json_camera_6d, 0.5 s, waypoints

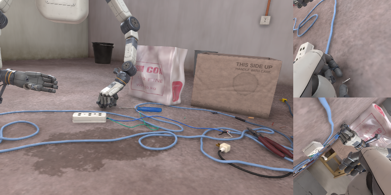R -394 -35 808, 83 17 -53, 52 9 85, 50, tips 15 14 124, 21 79 125, 4 79 125, -12 80 122, -27 82 109. L -191 55 1008, -7 96 27, 80 -10 59, 7, tips 17 -32 106, 18 -63 108, 6 -43 74, -10 -40 66, -21 -39 60. Camera 329, 7 -96 -26
{"right": {"position": [-0.394, -0.035, 0.808], "rotation": [-0.198, 0.980, 0.014, 0.523, 0.094, 0.847], "gripper": 0.050, "thumb": [0.015, 0.014, 0.124], "index": [0.021, 0.079, 0.125], "middle": [0.004, 0.079, 0.125], "ring": [-0.012, 0.080, 0.122], "little": [-0.027, 0.082, 0.109]}, "left": {"position": [-0.191, 0.055, 1.008], "rotation": [-0.595, -0.255, 0.762, 0.801, -0.105, 0.590], "gripper": 0.007, "thumb": [0.017, -0.032, 0.106], "index": [0.018, -0.063, 0.108], "middle": [0.006, -0.043, 0.074], "ring": [-0.010, -0.040, 0.066], "little": [-0.021, -0.039, 0.060]}}

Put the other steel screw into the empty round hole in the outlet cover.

{"right": {"position": [-0.394, -0.035, 0.808], "rotation": [-0.198, 0.980, 0.014, 0.523, 0.094, 0.847], "gripper": 0.050, "thumb": [0.015, 0.014, 0.125], "index": [0.021, 0.079, 0.125], "middle": [0.004, 0.080, 0.125], "ring": [-0.012, 0.080, 0.122], "little": [-0.027, 0.082, 0.109]}, "left": {"position": [-0.192, 0.057, 1.009], "rotation": [-0.595, -0.255, 0.762, 0.801, -0.104, 0.590], "gripper": 0.002, "thumb": [0.017, -0.037, 0.106], "index": [0.018, -0.058, 0.107], "middle": [0.006, -0.043, 0.074], "ring": [-0.010, -0.040, 0.066], "little": [-0.021, -0.039, 0.060]}}
